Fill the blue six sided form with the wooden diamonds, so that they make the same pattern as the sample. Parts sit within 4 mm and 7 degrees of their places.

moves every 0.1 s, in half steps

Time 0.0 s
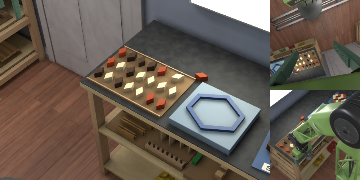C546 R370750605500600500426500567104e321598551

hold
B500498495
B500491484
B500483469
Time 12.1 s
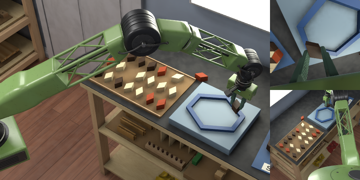C546 R596849564494600504422493562032e499732544

R499502502500500500500
hold
R502502501
R501510503501500503500
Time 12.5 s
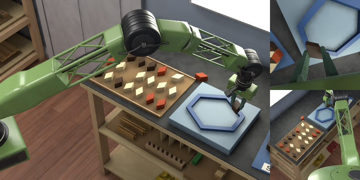C546 R596849564494600504422493562032e499733544

R503522504503498504500
R503526504503498504500
R501524503504498502500
R499528502
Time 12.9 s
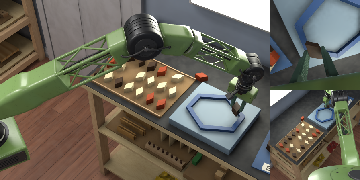C546 R597854565492599506421490561032e501737544

R500534500
R500532500
R500524500
R502518501
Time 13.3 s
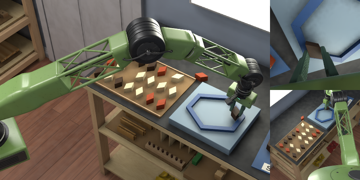C546 R597861565492599506421489561032e503741544

R504516500
R503512499
R500508500500500500510
R500504500500500500505
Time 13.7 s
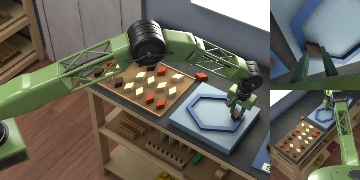C546 R597863565491599506421489561033e504743544

hold
R500500500
hold
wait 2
R503482499
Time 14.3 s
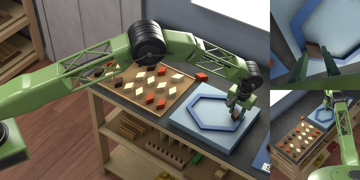C546 R597864565491599506421489561037e504743544

R498466499500502500500
R475462505498506499500
R449472515496512498508
R423482524495518497500
